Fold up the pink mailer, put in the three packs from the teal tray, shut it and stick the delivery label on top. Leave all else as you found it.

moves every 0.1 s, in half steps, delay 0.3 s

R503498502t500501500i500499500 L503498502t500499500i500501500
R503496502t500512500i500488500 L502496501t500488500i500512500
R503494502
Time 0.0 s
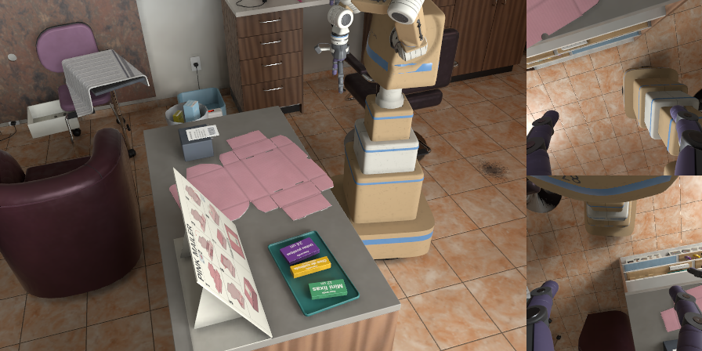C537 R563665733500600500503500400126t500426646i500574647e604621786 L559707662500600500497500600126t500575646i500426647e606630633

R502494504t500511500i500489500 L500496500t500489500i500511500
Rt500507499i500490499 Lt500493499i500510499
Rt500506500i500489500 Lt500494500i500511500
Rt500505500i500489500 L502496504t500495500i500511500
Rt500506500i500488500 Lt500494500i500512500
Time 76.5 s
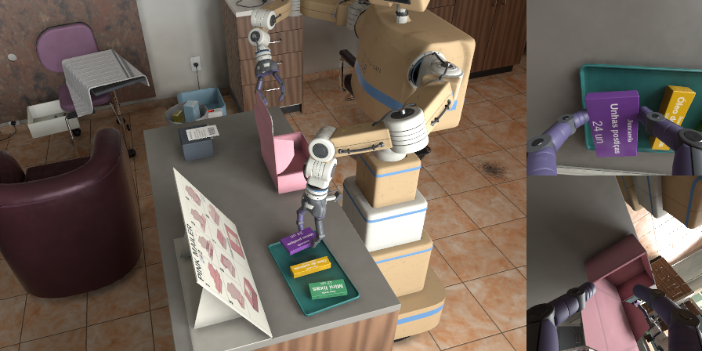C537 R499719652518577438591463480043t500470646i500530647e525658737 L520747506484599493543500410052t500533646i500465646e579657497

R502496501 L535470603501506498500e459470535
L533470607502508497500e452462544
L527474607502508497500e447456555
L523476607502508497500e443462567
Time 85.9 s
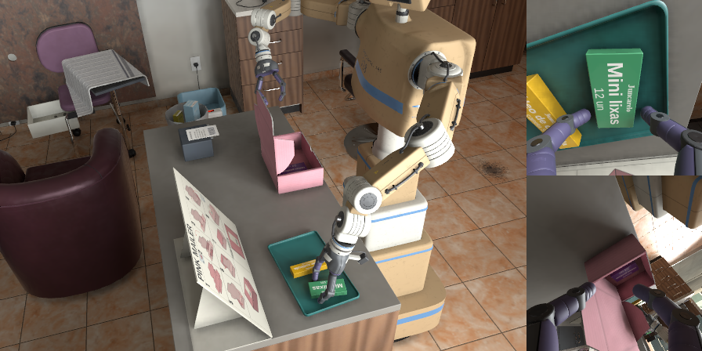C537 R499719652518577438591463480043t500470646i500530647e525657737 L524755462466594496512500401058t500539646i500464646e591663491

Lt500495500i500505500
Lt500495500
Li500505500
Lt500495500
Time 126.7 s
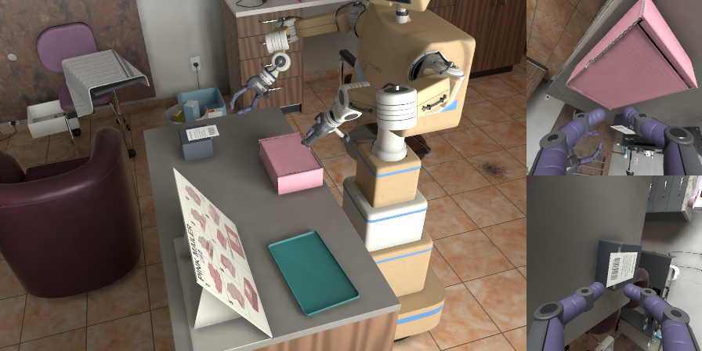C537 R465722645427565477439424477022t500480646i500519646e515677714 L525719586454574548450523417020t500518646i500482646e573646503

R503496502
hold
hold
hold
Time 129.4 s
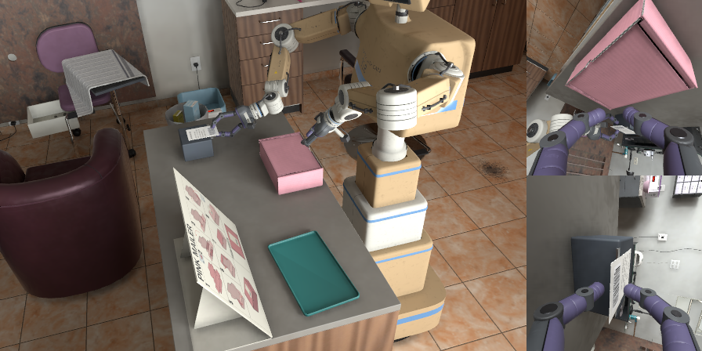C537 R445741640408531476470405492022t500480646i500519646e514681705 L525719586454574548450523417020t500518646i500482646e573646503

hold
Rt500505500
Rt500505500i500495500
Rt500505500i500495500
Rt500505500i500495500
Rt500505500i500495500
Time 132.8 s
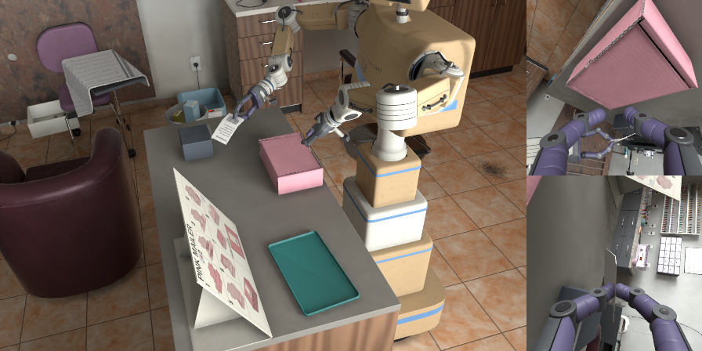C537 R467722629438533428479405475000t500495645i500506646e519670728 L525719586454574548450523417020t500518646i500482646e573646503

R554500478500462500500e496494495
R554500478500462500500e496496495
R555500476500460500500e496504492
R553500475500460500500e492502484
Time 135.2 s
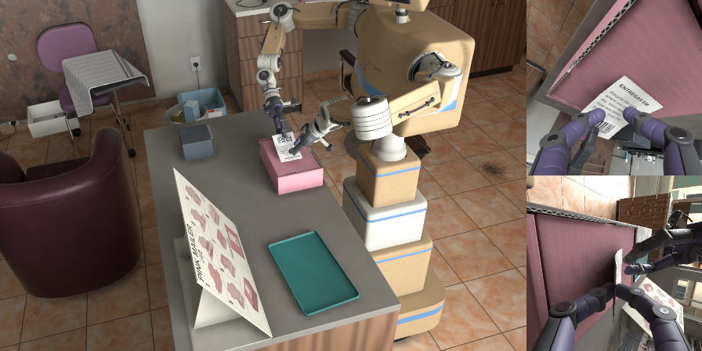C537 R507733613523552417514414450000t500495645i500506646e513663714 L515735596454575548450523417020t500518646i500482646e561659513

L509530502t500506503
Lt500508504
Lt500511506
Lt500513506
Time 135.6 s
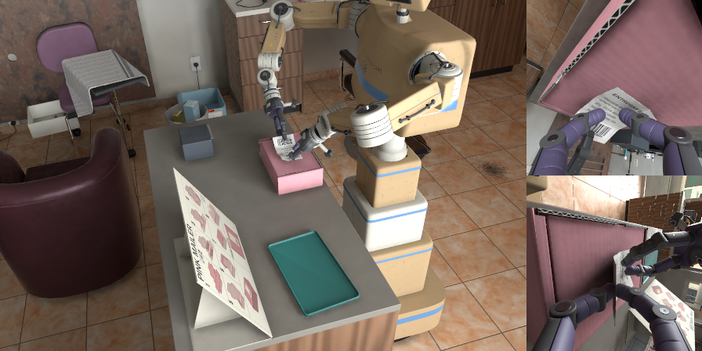C537 R507735613522556420515417446000t500495645i500506646e513662712 L514738596451573548450522416014t500513643i500482646e561663512

Lt500514507
Rt500508496i500486493 Lt500516507
R502494501t500501499i500497499 Lt500517507
R503492500t500498500i500502500 Lt500519507
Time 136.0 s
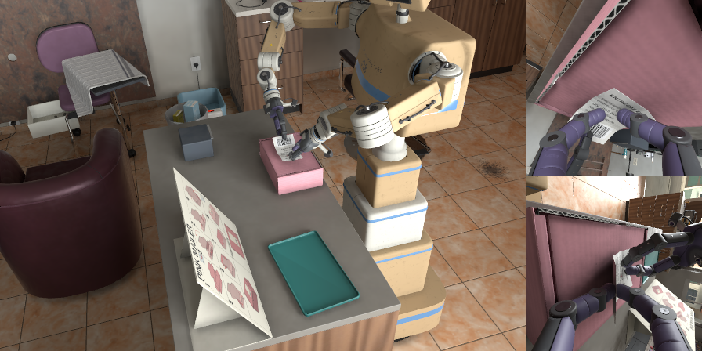C537 R507735613522556420515417446000t500495645i500506646e513662712 L514739596451573548450522416013t500511642i500482646e561664512

R503490500t500496500i500504500 Lt500520508
R500488503t500492500i500508500 Lt500521508
R498488509t500490500i500508500 L509530502t500522508
R497486518t500491500 L508532499t500523507
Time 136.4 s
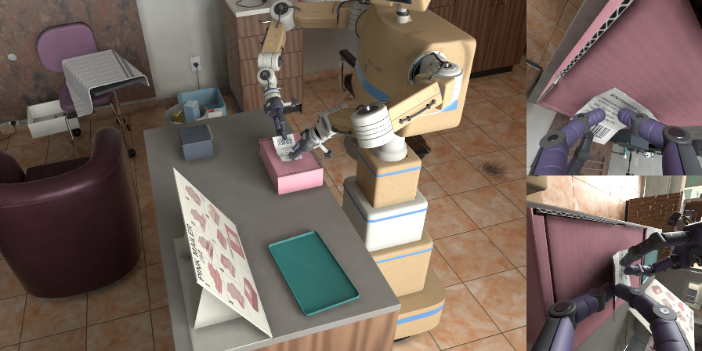C537 R507734613522556420515417446000t500494645i500507646e513662712 L514738596451573548450522416013t500512643i500482646e561663512

R495484526t500495499 L510534497t500524507
R492480534 Lt500526507
R489478539t500502498 Lt500527507
R485474544t500505498 Lt500530507
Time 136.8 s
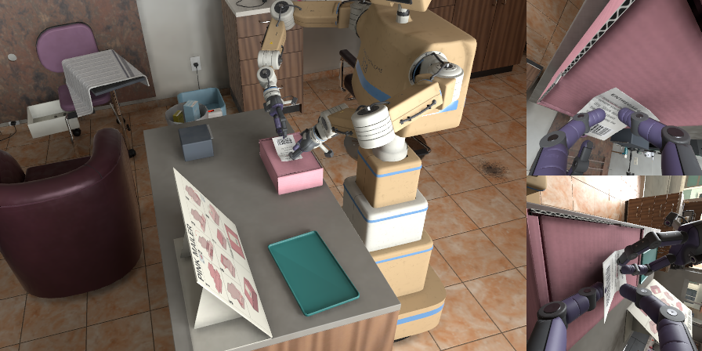C537 R507732613522556420515417446017t500481647i500514646e513661713 L514738596451572549450522416013t500512644i500482646e561664512

R482468551t500507497 Lt500531507
R480460560t500509497 L511530488t500533507
R478448566t500510496e524472558 Lt500535507
R485442561e527480557
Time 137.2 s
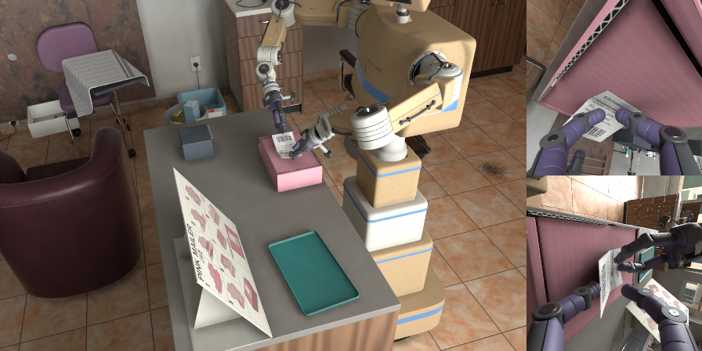C537 R507729617522555420515417447023t500476648i500516646e514659717 L514739597451572550449523417011t500509643i500482646e561664512

R485442551t500503499e525476543 Lt500531505
R489450539t500501500 Lt500531505
R495472516t500500501
Rt500499501
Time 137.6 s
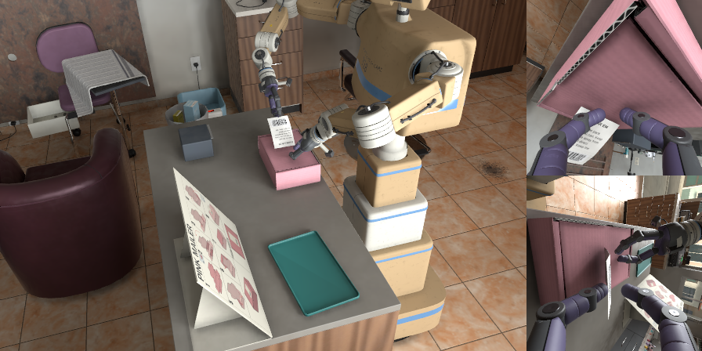C537 R503720630521556420515417446014t500485644i500516646e519654728 L515738597451572549449522417016t500515644i500482646e562664512

R501498498
Rt500498501 Lt500531507
hold
Rt500498501 Lt500532507
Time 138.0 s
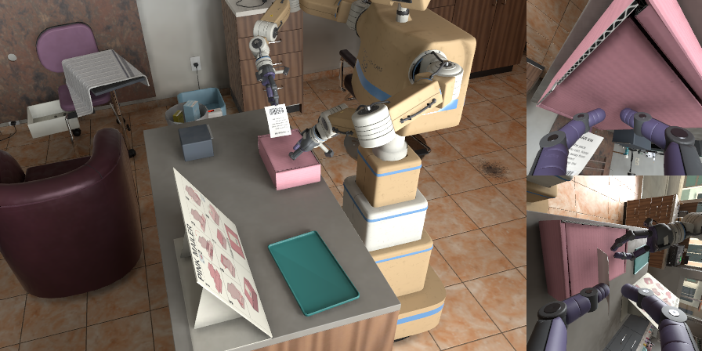C537 R501713635522556420515417446013t500486645i500516646e522651732 L515739597452572549449522417016t500515643i500482646e562664512

hold
Rt500499501
Lt500532507
hold
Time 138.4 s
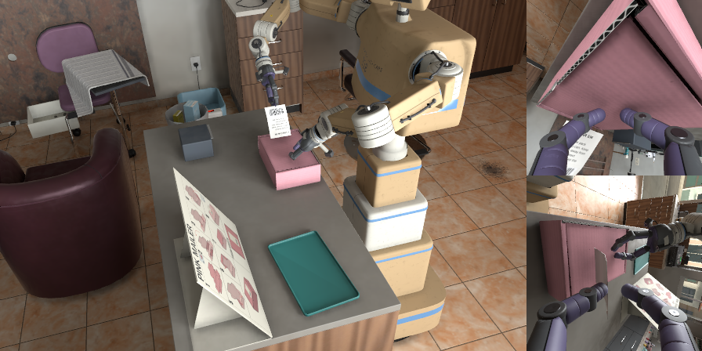C537 R501714636522556420515417446015t500484646i500516646e522651732 L515739597452572549449522417016t500515643i500482646e562664512

hold
L507526488t500532507
R502496497 L507506488
R504494495498500499500 L506482489t500532507
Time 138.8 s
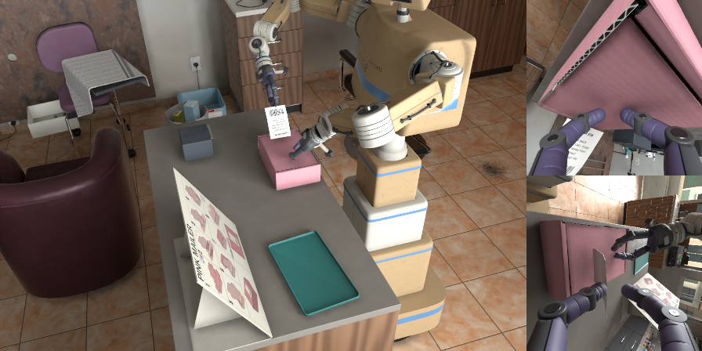C537 R501714636522556420515417446016t500483647i500516646e522651732 L515738597452572549449522417016t500515643i500482646e562664512

R508496486494500498500t500500499 L508458496t500527504e495456504
R517500477491500498500 L504440501t500515501
R520502473490502497500 L506440502t500487498
R523502469488502496500 L508456496t500476497
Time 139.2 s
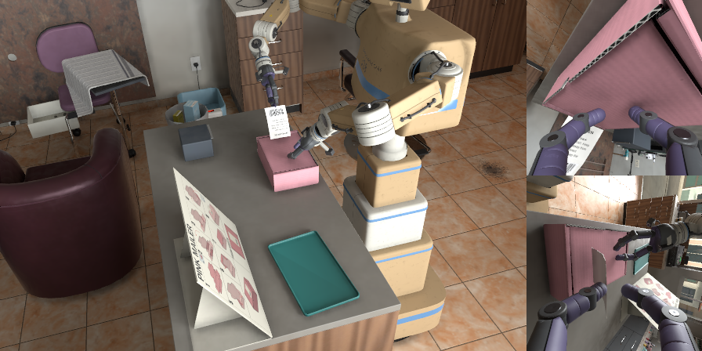C537 R501713635522556420515417446016t500483647i500516646e522651732 L515736596453574548449522417032t500531649i500482646e562662512

R521506455485500496500 L505476494t500476496
R518510441482500497500 Lt500486497
R517516440482502497500 Lt500494498
R516516447485502496500
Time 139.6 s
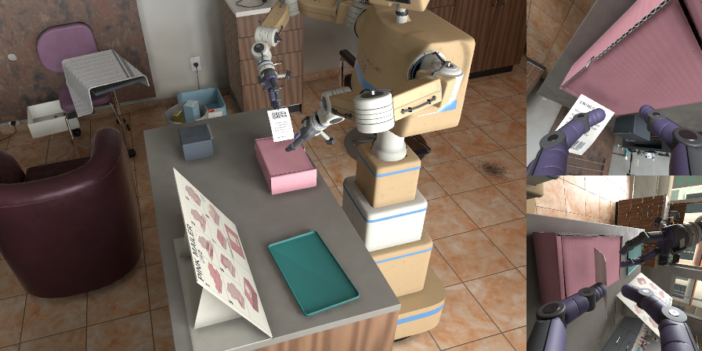C537 R504714630523549416512413452016t500483646i500516646e521655732 L516726595453574548450523416035t500533649i500482646e562653512

R513518465491500498500
R510522483 L503498502
R503528500506500502500 L500500513
R499532512515502504500e494490488 L497502525
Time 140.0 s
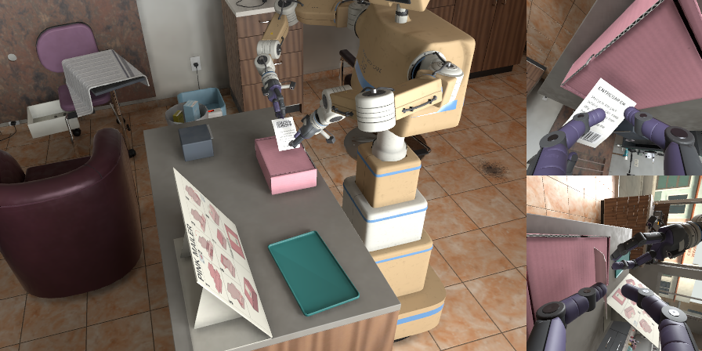C537 R507717618524539411510408462016t500483646i500516646e518663726 L516725595454574548450523417021t500519646i500482646e563652511

R496532515518502506500t500501501e494482488 L494508535
R499532514518500506500 L492514541
R499532512518500506500 L491522543
R501528508515500504500 L490528540
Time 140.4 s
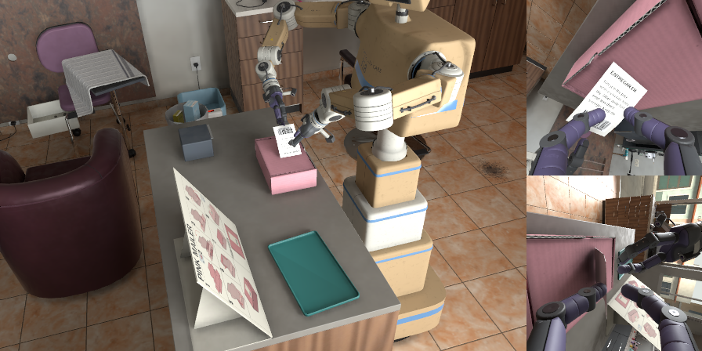C537 R508723617524542412511409459016t500483646i500516646e517664723 L515726597454574548450523417020t500519646i500482646e561652513

R501520506512500501500 L495532531
R502514504509500502500 L497530520e485522521
Rt500499499 L500528510
L503524502
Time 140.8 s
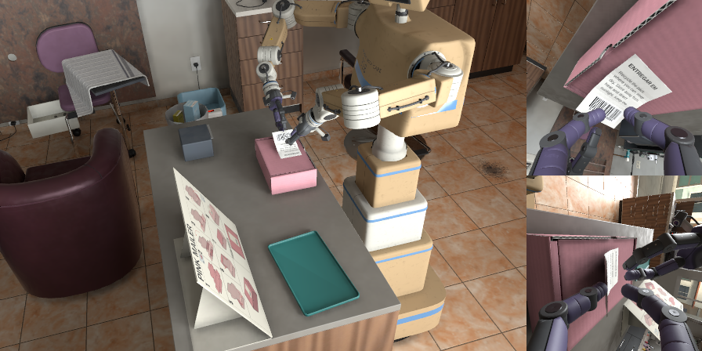C537 R507730619522553418514415449015t500484647i500516646e516662721 L513731606454574548450523417020t500519646i500482646e555656522

L503524500
L503524500
L506528499
Rt500502499 L507530500t500505503
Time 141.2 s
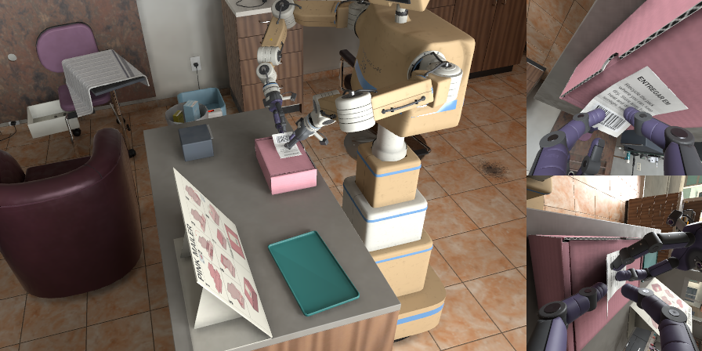C537 R507732620521556420514417446016t500483646i500516646e515662720 L512737609454574548450523417020t500519646i500482646e553660525

R500498500 L509528502t500507504
Rt500502499 Lt500510505
Rt500502500 Lt500512506
L512526504t500514507
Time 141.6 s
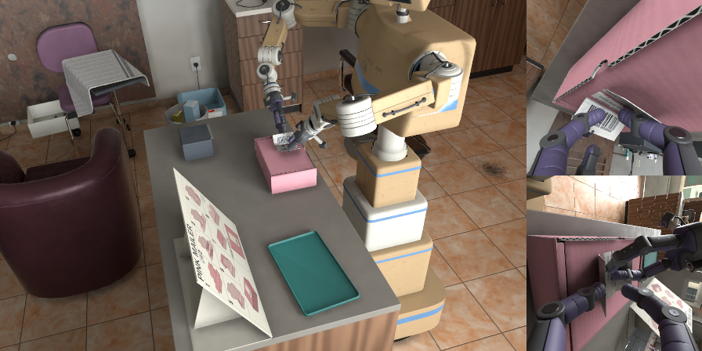C537 R507732620521556420514417446017t500482646i500516646e515662720 L511739609451573548450522416013t500512642i500482646e553663524

Rt500502500 Lt500516507
R498498506 Lt500517507
R497498510 Lt500518507
R498494513 Lt500520508
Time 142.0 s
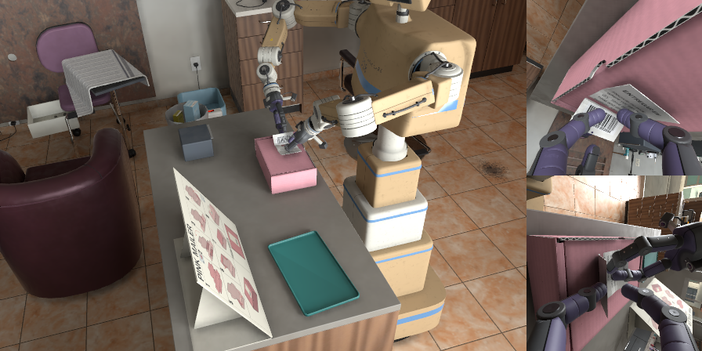C537 R507732620521556420514417446016t500483646i500516646e515662720 L511739609451573548450522416013t500511642i500482646e553663524

R496490515 Lt500521508
R496486519 Lt500522508
R495484526t500506498 Lt500523507
R495482531t500508497 Lt500525507
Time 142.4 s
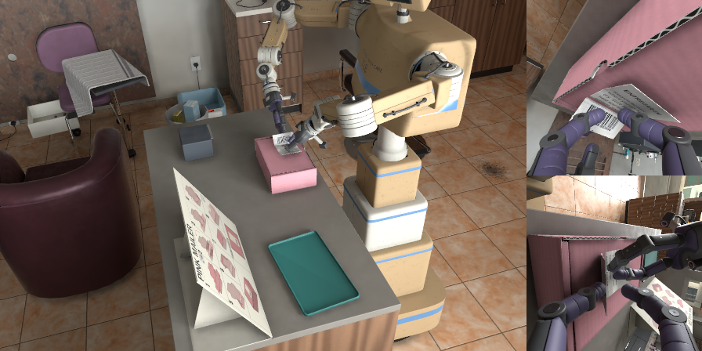C537 R507732621521556420514417446018t500481647i500516646e515662721 L511739609451573548450522416014t500512643i500482646e553663524

R495484526t500502499 Lt500526507
R499492512t500499500 Lt500526506
Lt500526506
R500498500 Lt500527506
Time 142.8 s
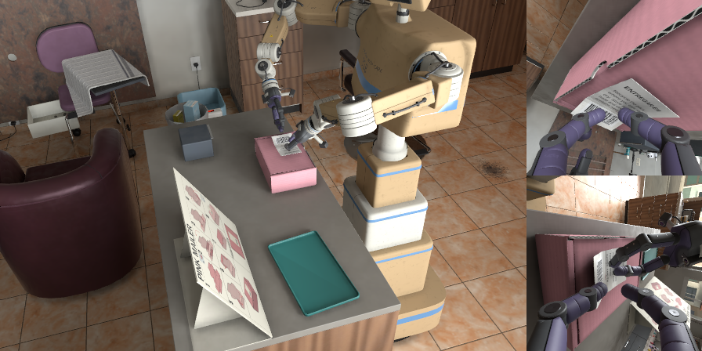C537 R506730625521556420514417446014t500485646i500516646e517660724 L512738609451573548450522416014t500513644i500482646e553663524

Rt500499500
R499494504 L505528496t500527506
R494474528 L505506496
R488454553 L508486493
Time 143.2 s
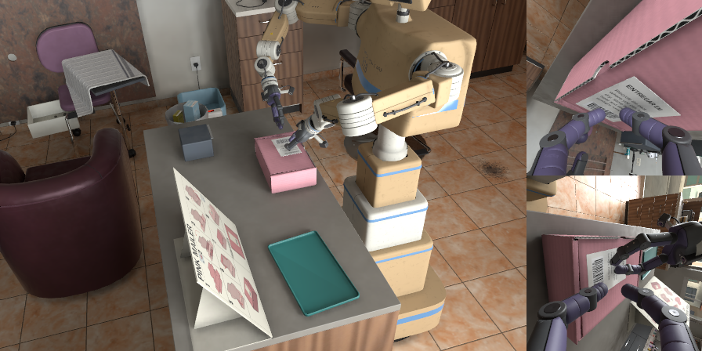C537 R505729627521556420514417446015t500484646i500516646e517660725 L512738610451573549450522416015t500514644i500482646e553663524

R486444566e529460549 L513482480t500525504
R486440569 L521494468t500515501
R487438568 L519518467t500504500
R489444562e532488541 L514536478t500497500
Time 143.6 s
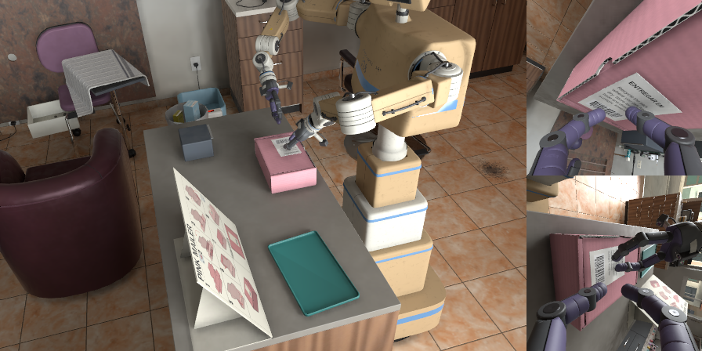C537 R503725633521556420514417446016t500484646i500516646e520657730 L512737609453574548449522417028t500526649i500482646e553661524

R491466538 L511536486t500495500e505524496
R496486515 L513530492t500495500e500510500
L516512499t500495500
L514494511t500494499
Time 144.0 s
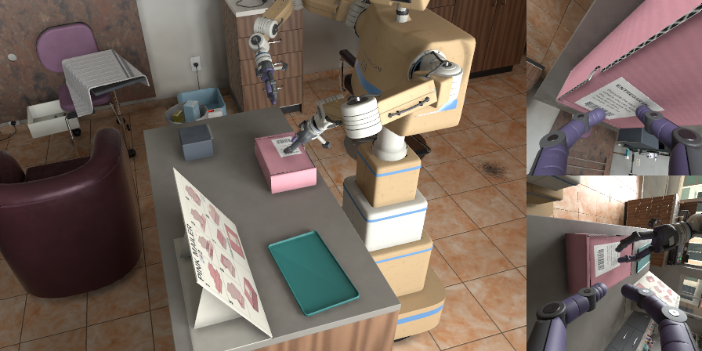C537 R500713647521556420514417446016t500484646i500516646e527651740 L513736605451573548449521416033t500532649i500482646e556662519

L502486541t500494499
L486482572t500494499
L483492584t500496499
L484504578
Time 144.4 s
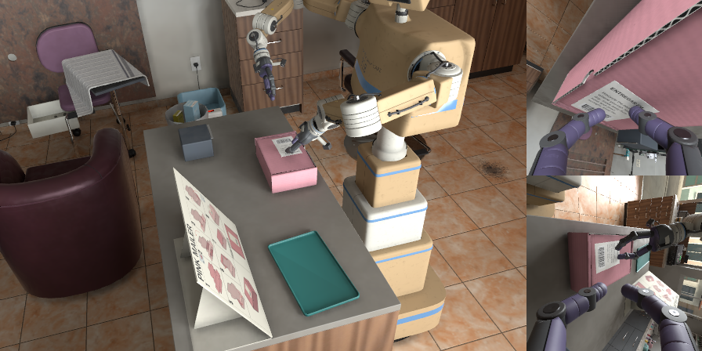C537 R499711649521556420514417446016t500484646i500516646e528650741 L514737604452574547449521416026t500525648i500482646e555660520

L491522553e480516555
R502498497 L498534523e491524528
L502524504
L507514500
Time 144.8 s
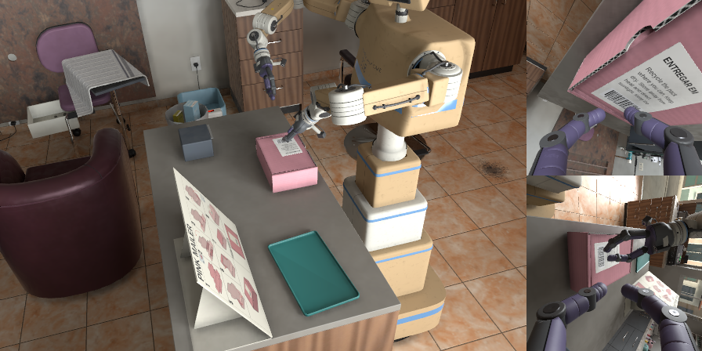C537 R499711649521556420514417446016t500484646i500516646e528650741 L511736621454575548450523417021t500519646i500482646e549661535

L512474497t500505503
L520428490t500506503
L525396476t500503501
L537392463t500500499e523412462
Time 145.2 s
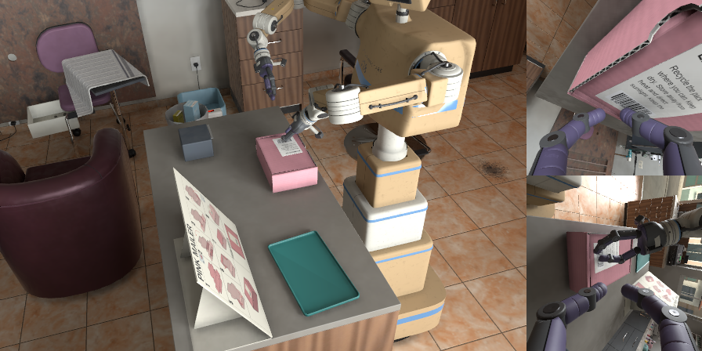C537 R499711648521556420514417446016t500484646i500516646e528650741 L509738623452574548450522416016t500515644i500482646e547663539

L542392457t500499499e531408461
L540400460
L526436475
L511474488
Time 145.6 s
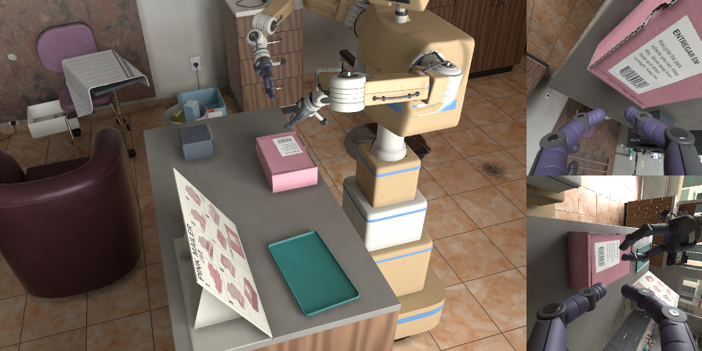C537 R499711649521556420514417446016t500484646i500516646e528651741 L514721620453574548450523417021t500520646i500482646e550649534

hold
hold
L504496498
hold
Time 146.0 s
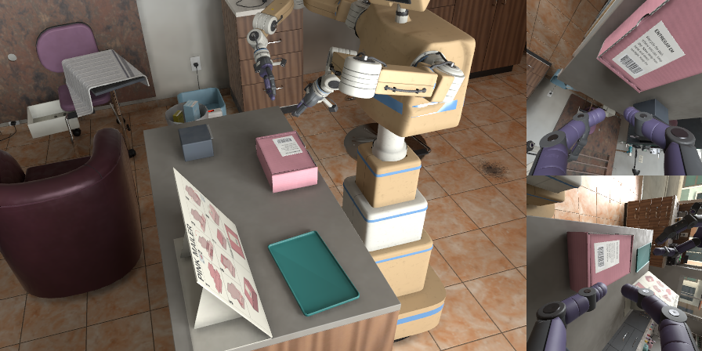C537 R499711649521556420514417446016t500484646i500516646e528651741 L519708614453574548450523417020t500519646i500482646e555638529

R504496498 L505496496
L506496495
R504498495
hold
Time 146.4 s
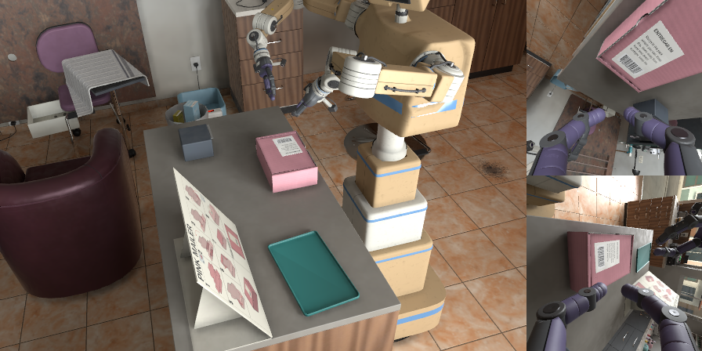C537 R499711649521556420514417446016t500484646i500516646e528651741 L519708614454574548450523417020t500519646i500482646e555638529

R504498498
hold
hold
hold
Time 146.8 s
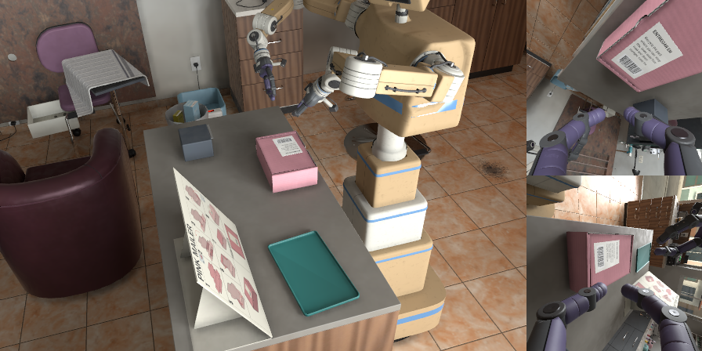C537 R499711648521556420514417446016t500484646i500516646e528651741 L520708614454574548450523417020t500519646i500482646e555638528

hold
hold
hold
hold
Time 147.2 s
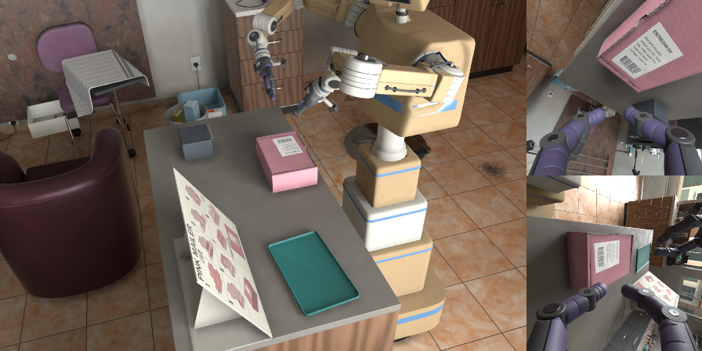C537 R499711649521556420514417446016t500484646i500516646e528651741 L520708614454574548450523417020t500519646i500482646e555638528

hold
hold
hold
hold
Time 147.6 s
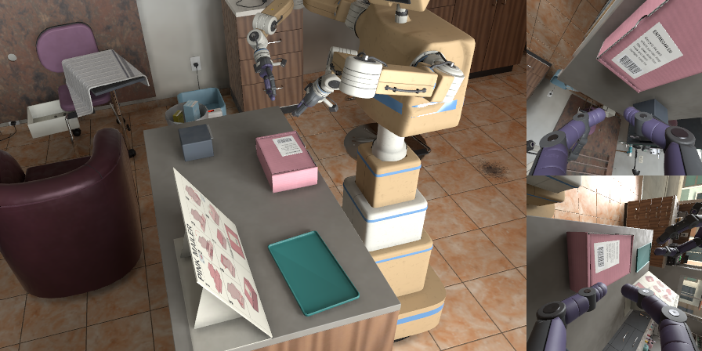C537 R499711649521556420514417446016t500484646i500516646e528651741 L520708614454574548450523417020t500519646i500482646e555638528

done
